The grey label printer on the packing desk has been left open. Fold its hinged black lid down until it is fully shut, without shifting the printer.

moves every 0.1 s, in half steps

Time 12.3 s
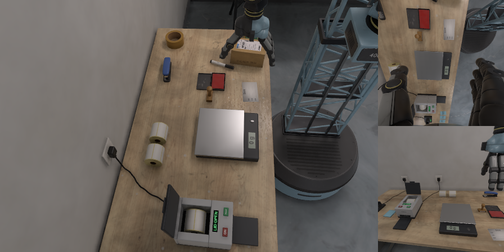C557 R539692458500600500599500489152t500408676i530590678m500590678r470590678e610542414

hold
Ri500503499r500503499
Ri500513494r500513494
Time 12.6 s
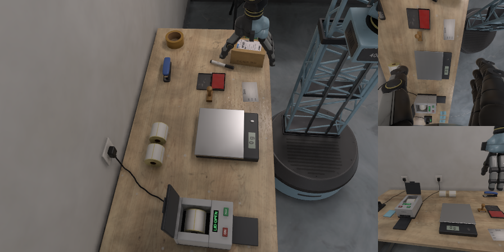C557 R539692458500600500599500489152t500408676i530592678m500590678r470592678e610542414

Ri500520490r500520490
Ri500528483r500528483
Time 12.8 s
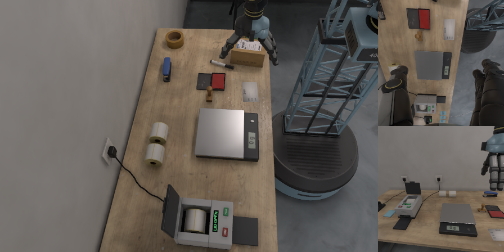C557 R539692458500600500599500489152t500408676i530606671m500590678r470606671e610542414

Ri500521485r500521485
Ri500511491r500511491
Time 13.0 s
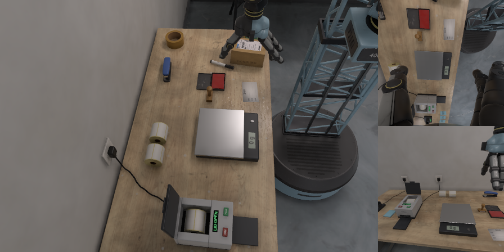C557 R539692458500600500599500489152t500407676i530619662m500590678r470619662e610542414

Ri500505496r500505496
Ri500509492r500509492
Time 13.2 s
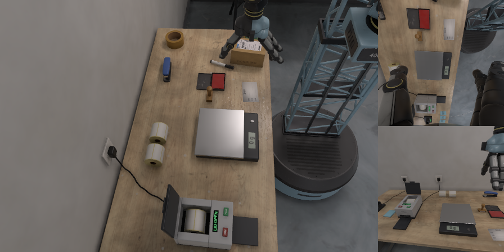C557 R539692458500600500599500489152t500407676i530619662m500590678r470619662e610542414

Ri500508492r500508492
R494500486500496502500i500504496r500504496
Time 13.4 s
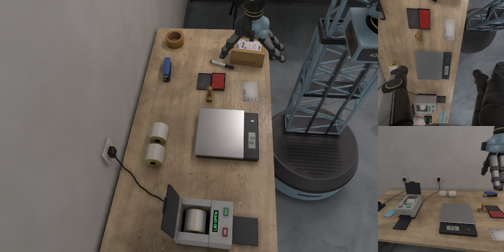C557 R539692458500600500599500489152t500407676i530623658m500590678r470623658e610542414

R487498464500488504500i500502498r500502498
R478496435502480506500i500504496r500504496
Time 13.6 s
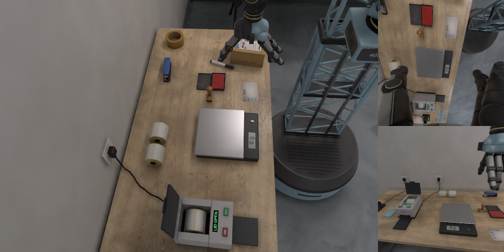C557 R537692453498600500600502495152t500407676i530622660m500590678r470622660e611542413

R470496415502474508500
R465498403504470510500i500504496r500504496
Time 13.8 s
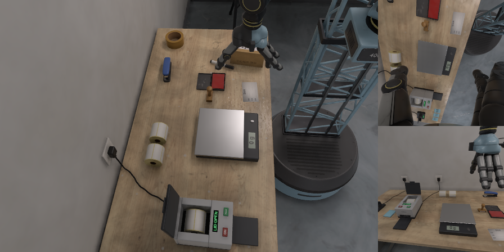C557 R534692446496600501600504502152t500407676i530622659m500590678r470622659e613542410

R461498401504470510500i500503497r500503497
R463498399504470510500
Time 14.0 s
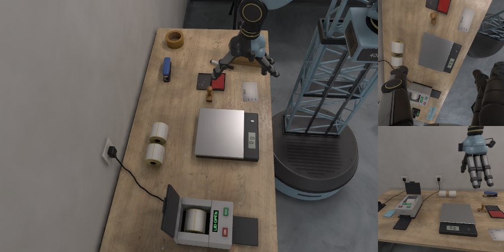C557 R529692432491600502598508517152t500407676i530622660m500590678r470622660e616543406

R461498401504470512500i500503497r500503497
R461498401504470512500
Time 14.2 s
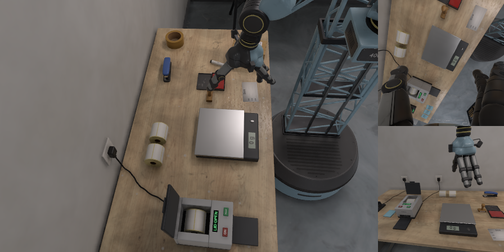C557 R524691422487599503595512528152t500407676i530621660m500590678r470621660e618545402

R463498401504468510500
R461500401504470510500i500503497r500503497
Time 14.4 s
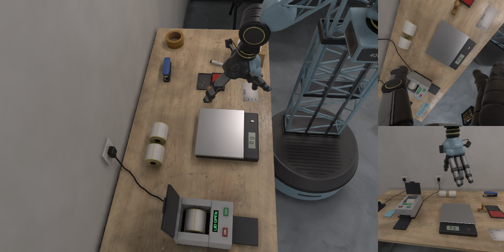C557 R520691411483599503591514539152t500407676i530621660m500590678r470621660e619547398

R461502401506470510500
R461502403506470510500
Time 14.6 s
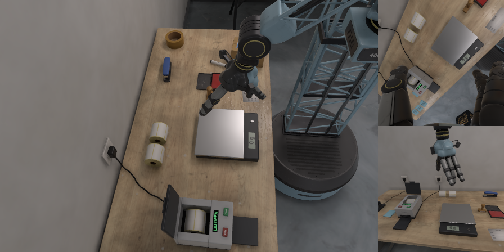C557 R517691403481598503587516547152t500407676i530620661m500590678r470620661e620549394

R461502401506470510500i500503497r500503497e501524468
R459502403508470512500e499528466
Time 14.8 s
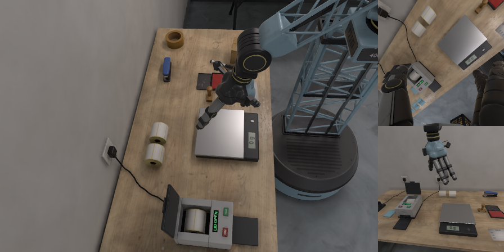C557 R511692390476597503579517559152t500407676i530619662m500590678r470619662e620552390

R457504403508470512500i500503497r500503497e499534460
R459508401508470510500i500503497r500503497e497540458
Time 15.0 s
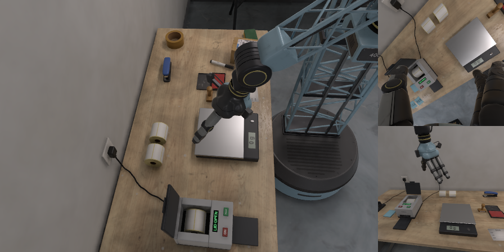C557 R506692379472596504571518568152t500407676i530618662m500590678r470618662e620556385

R457508403510470510500i500503497r500503497e495544458
R456508407510472510500i500503497r500503497
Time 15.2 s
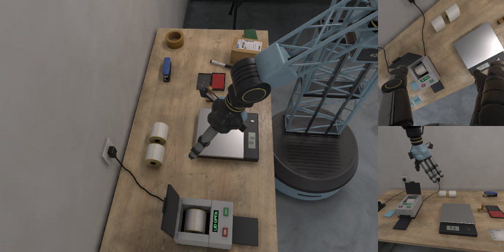C557 R502693369469595505562517576152t500407676i530617663m500590678r470617663e619561380

R457510405510472510500i500503497r500503497
R455514405510470510500i500504496r500504496
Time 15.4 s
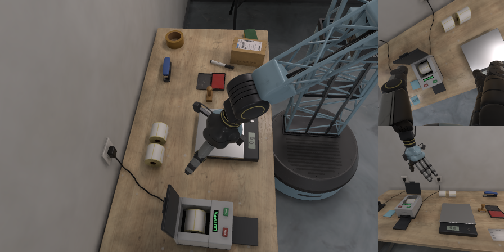C557 R497695358465594505553515583152t500407676i530616665m500590678r470616665e618567376

R452516407512470510500
R450520409512472510500i500506495r500506495
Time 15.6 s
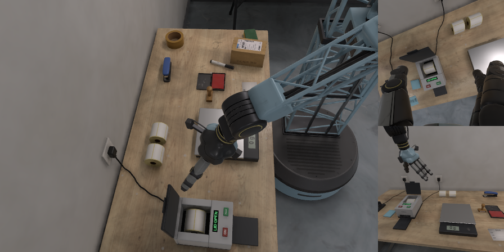C557 R491696348462592506543512589152t500407676i530615665m500590678r470615665e616573371

R450524411512472510500
R446532415512472510500
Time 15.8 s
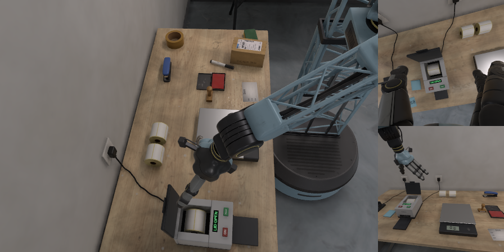C557 R486699339459591506534509594152t500407676i530618663m500590678r470618663e614581367

R442538420512472512500i500505496r500505496
R444546434512474510500i500505496r500505496
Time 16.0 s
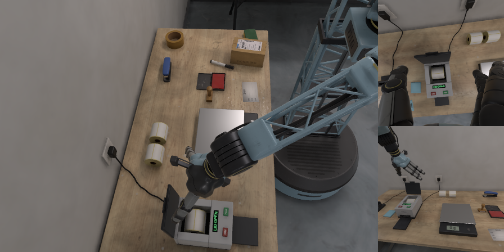C557 R480704330455589506524505597152t500407676i530619662m500590678r470619662e611590363

R449552453512476508500i500505496r500505496
R461546475508482508500i500504496r500504496
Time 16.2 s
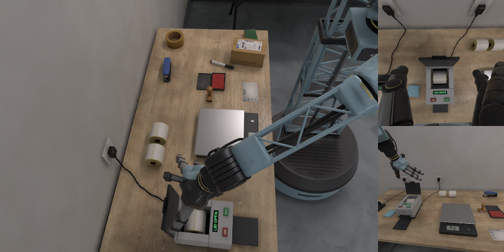C557 R475709326453588507515501599152t500407676i530622659m500590678r470622659e607599361

R474534491504488506500i500503497r500503497
R488518500
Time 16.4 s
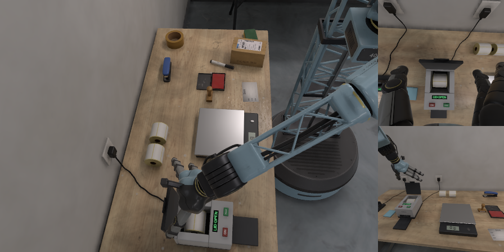C557 R473712325451587506512500599152t500407676i530624658m500590678r470624658e604603361

R496506502500498502500
hold
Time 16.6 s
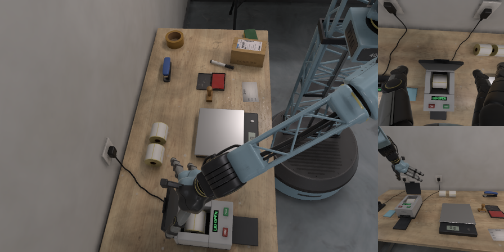C557 R472713325450587506511500599152t500407676i530624657m500590678r470624657e604604361

hold
R500498502
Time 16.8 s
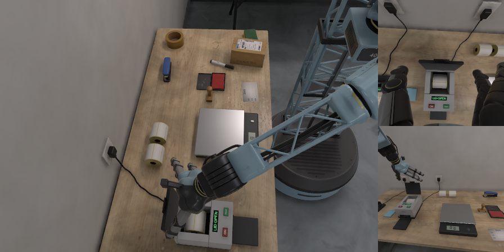C557 R472713325450587506511500599152t500407676i530625657m500590678r470625657e604603361

hold
hold
R500498502
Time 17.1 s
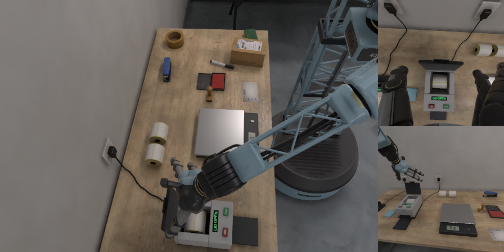C557 R472713325450587506512500599152t500407676i530625657m500590678r470625657e604603361

hold
hold
hold
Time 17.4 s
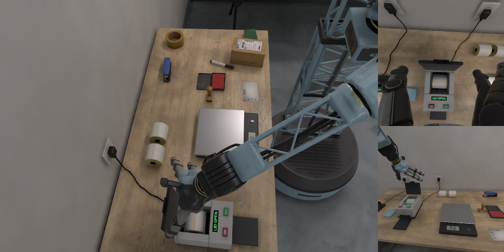C557 R472713326450587506512500599152t500407676i530625657m500590678r470625657e604603361

R490524502
R480548501500498500500
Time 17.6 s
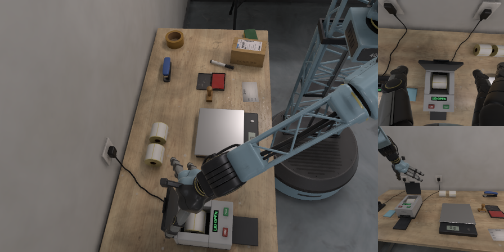C557 R472714326450587506512500599152t500407676i530625657m500590678r470625657e603605361

R472560503
R472550503
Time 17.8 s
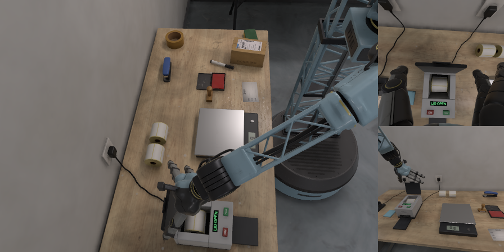C557 R468721326451587506511499599152t500407676i530625657m500590678r470625657e600610361

R480534501
R488520502
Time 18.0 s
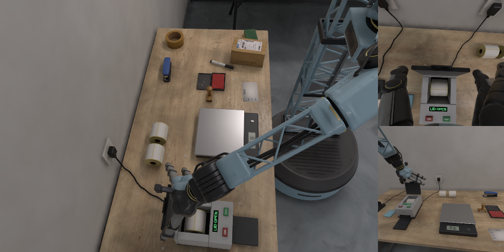C557 R466725326451587506511499599152t500407676i530625657m500590678r470625657e597614361

R496508500
hold
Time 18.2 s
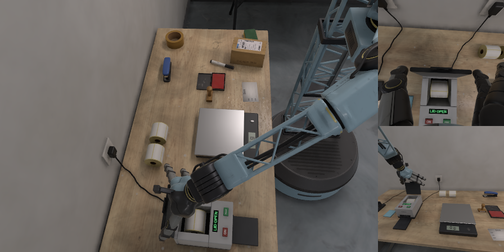C557 R465726326450587506511500599152t500407676i530625657m500590678r470625657e596615361

hold
hold
Rt500502500m500499500
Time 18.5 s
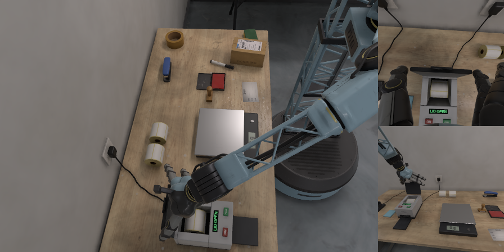C557 R465726326450587506511500599152t500407676i530625657m500590678r470625657e597615361

Rt500505500m500495500
hold
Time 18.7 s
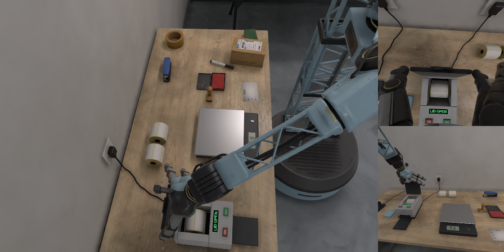C557 R466726326450587506511500599152t500411676i530625657m500587679r470625657e597614361

Rt500504500m500496500
Rt500504500m500496500
R500500500t500504500m500501500
Rt500500501m500498501
Rt500502501i500496504m500492502r500496504
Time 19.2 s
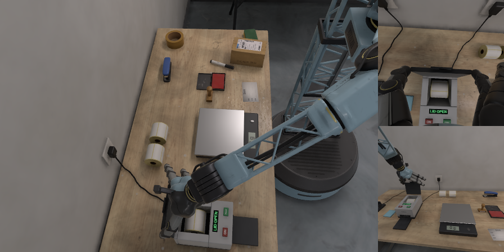C557 R465726326450587506511500599149t500414676i530625657m500586678r470625657e597615361

Rt500504502i500493506m500490503r500493506
R510498500i500493506m500492502r500493506
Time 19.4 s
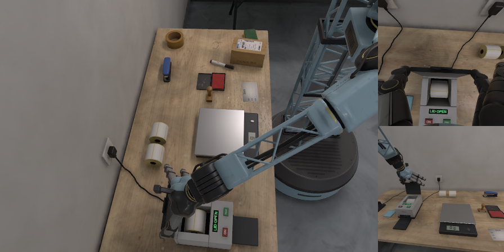C557 R465726326450587506511500599147t500414676i530622660m500584679r470622660e597615361

R522498497t500505502i500492506r500492506
R540500495i500492506r500492506
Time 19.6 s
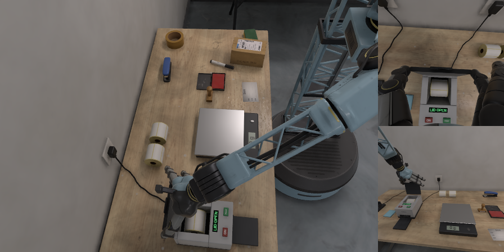C557 R467726326450587505511500599146t500414677i530618663m500583679r470618663e598613361

R554502493t500505501i500492506r500492506
R564510494i500492505r500492505
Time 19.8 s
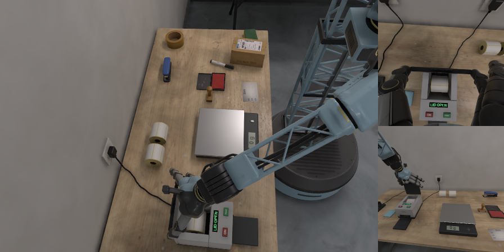C557 R473726325450587505510500599146t500414677i530612667m500584678r470612667e603610359

R570520494
R570530494i500496503r500496503
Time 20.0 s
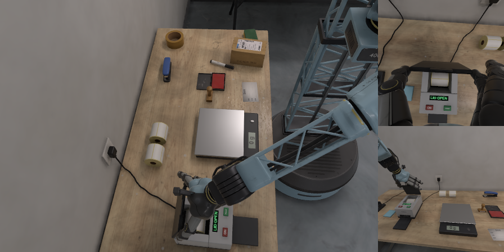C557 R479728325450586505510500599146t500414676i530608670m500584678r470608670e608609357

R566540494i500495503r500495503
R558550494
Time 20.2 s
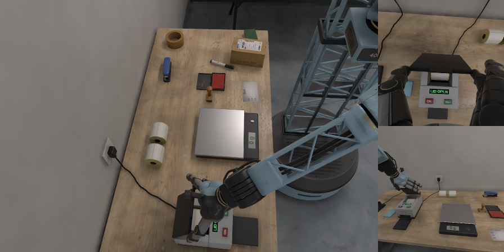C557 R488732324450586505510500599146t500414676i530606671m500583679r470606671e613609354

R550556495i500499500r500499500
R540558497i500499500r500499500
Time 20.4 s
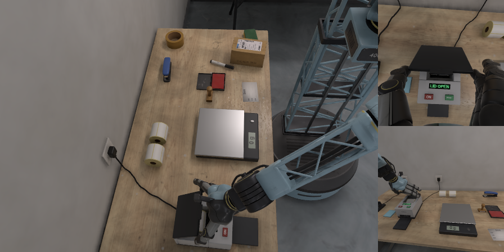C557 R493738323450586506511500599145t500414676i530603673m500583679r470603673e617611352

R532560497
R522556499i500497501r500497501
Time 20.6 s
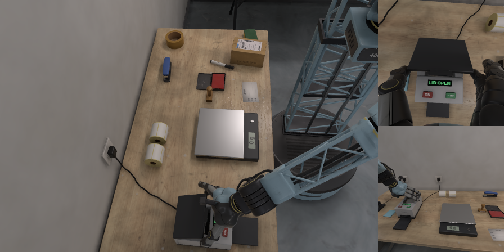C557 R496743323450586506511500599145t500414676i530603672m500583679r470603672e618615351

R512548498
R506540500
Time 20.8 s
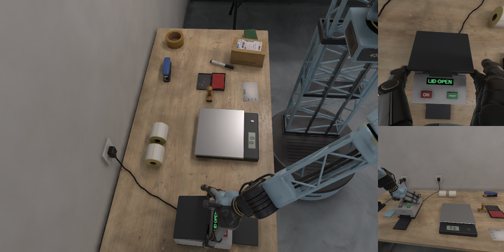C557 R498750323450587506511500599145t500414676i530600673m500583679r470600673e619618350

R502536500
R500528500
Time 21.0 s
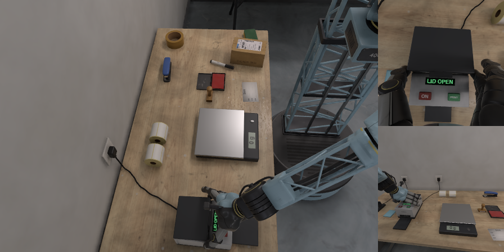C557 R499753323450587506511500599145t500414676i530600673m500583679r470600673e618621349

R500520500
R500512502
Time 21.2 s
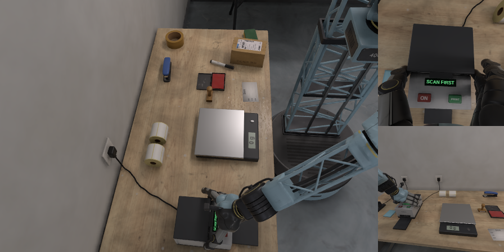C557 R499756323450586506511500599146t500414676i530600673m500584678r470600673e618623349

hold
hold
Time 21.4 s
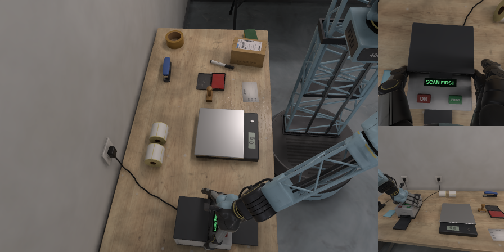C557 R499757323450587506511500599147t500414676i530600673m500584678r470600673e618623349

Rt500504501m500495501
R500500500t500501501m500498501
Rt500499500m500501500
R502496500
R506486500t500499500m500501500
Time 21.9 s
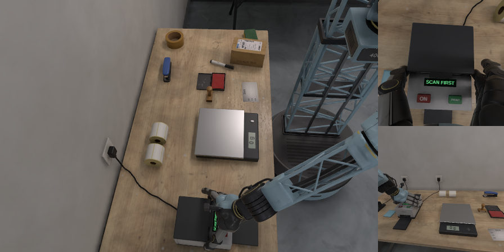C557 R499757323450587506511500599149t500412676i530600673m500585678r470600673e618623349

R512470498m500501500e506468504
R522440499t500497500m500503500e518442506
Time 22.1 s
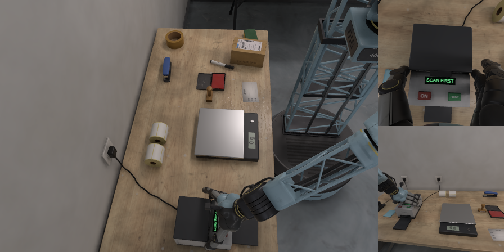C557 R500754323450587506511500599150t500412676i530600673m500586678r470600673e619620349

R528414497i500506497m500504500r500506497e536430505
R536400497t500497500i500514492m500504500r500514492
